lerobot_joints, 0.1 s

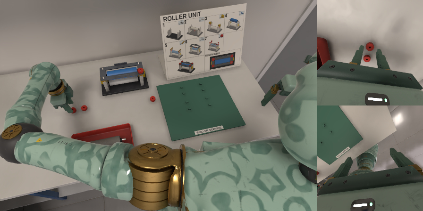R joints 107 49 -87 132 -115 114 -130, 350 -177 1068, 0 0 -100, -9 -100 0, 110. L joints 53 84 -59 71 117 -92 -59, 381 644 904, -1 0 -100, 95 30 -1, 37. Torso joints 330. Base. Camera -5 225 1584, 52 3 -85, 7 -100 0
{"right_j1.pos": 107.5, "right_j2.pos": 49.2, "right_j3.pos": -86.8, "right_j4.pos": 131.6, "right_j5.pos": -115.3, "right_j6.pos": 114.5, "right_j7.pos": -129.9, "right_grip.pos": 100, "left_j1.pos": 52.8, "left_j2.pos": 83.9, "left_j3.pos": -58.6, "left_j4.pos": 71.4, "left_j5.pos": 117.3, "left_j6.pos": -91.9, "left_j7.pos": -59.0, "left_grip.pos": 34, "t1.pos": 330.1, "forward.pos": 0.0, "left.pos": 0.0, "turn_left.pos": 0.0}

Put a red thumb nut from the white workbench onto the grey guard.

{"right_j1.pos": 107.5, "right_j2.pos": 49.2, "right_j3.pos": -86.8, "right_j4.pos": 131.6, "right_j5.pos": -115.3, "right_j6.pos": 114.5, "right_j7.pos": -129.9, "right_grip.pos": 100, "left_j1.pos": 51.7, "left_j2.pos": 83.1, "left_j3.pos": -59.0, "left_j4.pos": 70.4, "left_j5.pos": 116.6, "left_j6.pos": -89.9, "left_j7.pos": -60.2, "left_grip.pos": 34, "t1.pos": 330.1, "forward.pos": 0.0, "left.pos": -0.1, "turn_left.pos": 0.0}
